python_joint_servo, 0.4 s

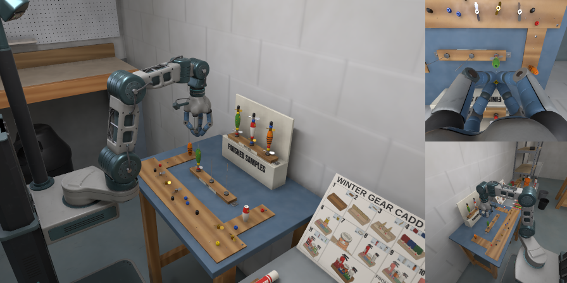R joints 46 -54 5 90 2 85 -40, 521 -76 208, 0 0 -100, 70 72 0, 8, tips 0 -12 157, 13 0 157, 0 14 157, -14 0 157. Torso joints 550. Base. Camera -91 -1057 784, 50 72 -47, 82 -57 1
arm.servo_j([0.806, -0.944, 0.091, 1.569, 0.042, 1.478, -0.705])
arm.gripper.move(0.008)
arm.move_thumb(0.000, -0.012, 0.157)
arm.move_index(0.013, 0.000, 0.157)
arm.move_middle(0.000, 0.014, 0.157)
arm.move_ring(-0.014, 0.000, 0.157)
torso.move(0.550)
base.move(0.000, 0.000, 0.000)

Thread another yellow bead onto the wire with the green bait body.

arm.servo_j([0.828, -0.966, 0.100, 1.667, 0.016, 1.372, -0.680])
arm.gripper.move(0.000)
arm.move_thumb(0.000, -0.008, 0.155)
arm.move_index(0.006, 0.000, 0.154)
arm.move_middle(-0.001, 0.007, 0.153)
arm.move_ring(-0.007, 0.000, 0.154)
